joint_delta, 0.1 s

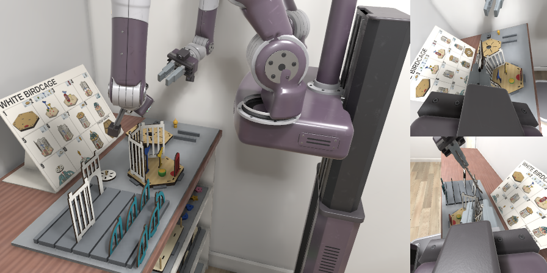R joints 25 33 33 107 -99 -72 -10, 413 -122 291, 30 90 -33, 94 -21 29, 20. L joints 16 27 33 115 -85 -63 -31, 417 86 290, 36 -82 -45, -84 -6 -54, 3. Torso joints 863. Base. Camera 29 847 625, 22 -86 -46, -96 -27 4

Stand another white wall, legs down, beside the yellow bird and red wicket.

R501556495447447431479500 L507564490451435423537497 B500500500
